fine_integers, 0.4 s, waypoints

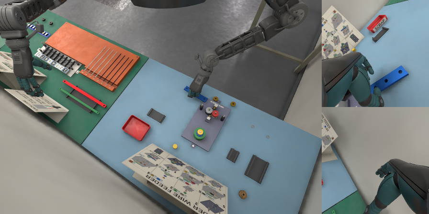R 405 -466 411, 0 0 -100, 100 0 0, 96, tips 15 -12 123, 21 106 124, 4 106 125, -13 107 122. L 250 139 32, 6 9 -99, -80 60 0, 24, tips 16 -20 106, 16 -74 108, 7 -44 74, -10 -40 66. Base. Camera 751 64 974, -40 -12 -91, -6 99 -10
40515,-46649,41104,22202,22222,1,9600,1493,-1203,12307,2111,10565,12424,394,10633,12532,-1255,10668,12163,25034,13852,3204,-13632,27271,779,2419,1612,-1975,10629,1646,-7411,10783,664,-4377,7393,-975,-3997,6600,0,0,0

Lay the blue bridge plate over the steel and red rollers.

40499,-46652,41105,22202,22224,-1,9600,1492,-1200,12307,2113,10562,12425,393,10631,12533,-1256,10666,12164,25016,13922,384,-13625,27482,882,2462,1607,-1971,10627,1695,-7379,10762,665,-4382,7377,-973,-3997,6610,-1,-5,-2
